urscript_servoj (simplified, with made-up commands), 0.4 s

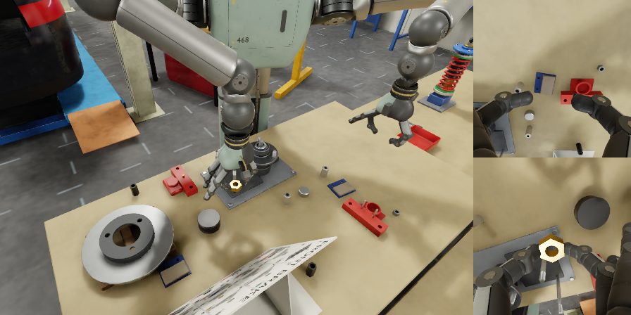R joints 112 23 -126 116 -58 7 -103, 452 -117 139, 0 -1 -100, 20 -98 1, 24, tips 0 -22 145, 23 88 141, 0 20 146, -23 79 144. L joints 126 70 -129 134 -79 4 -6, 374 342 194, 0 2 -100, 92 40 1, 42, tips 0 31 129, 23 -103 129, 0 -29 131, -23 -102 129. Torso joints 798. Base. Camera 968 -192 707, -73 11 -67, 14 99 1
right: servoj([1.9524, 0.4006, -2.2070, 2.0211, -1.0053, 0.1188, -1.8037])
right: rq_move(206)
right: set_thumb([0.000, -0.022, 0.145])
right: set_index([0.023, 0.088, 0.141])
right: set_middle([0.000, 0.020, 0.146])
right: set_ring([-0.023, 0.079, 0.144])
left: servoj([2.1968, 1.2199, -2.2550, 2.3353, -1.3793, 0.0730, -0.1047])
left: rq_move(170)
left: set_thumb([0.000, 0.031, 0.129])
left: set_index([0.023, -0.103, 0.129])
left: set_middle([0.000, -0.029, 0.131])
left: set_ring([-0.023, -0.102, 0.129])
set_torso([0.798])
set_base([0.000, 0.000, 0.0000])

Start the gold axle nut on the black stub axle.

right: servoj([2.0196, 0.2900, -2.1666, 2.2109, -0.9623, 0.0942, -2.1421])
right: rq_move(235)
right: set_thumb([0.000, -0.010, 0.140])
right: set_index([0.023, 0.087, 0.141])
right: set_middle([0.000, 0.001, 0.139])
right: set_ring([-0.023, 0.078, 0.145])
left: servoj([2.1947, 1.2196, -2.2558, 2.3347, -1.3774, 0.0707, -0.1051])
left: set_middle([0.000, -0.029, 0.130])
set_base([0.000, 0.000, 0.0003])
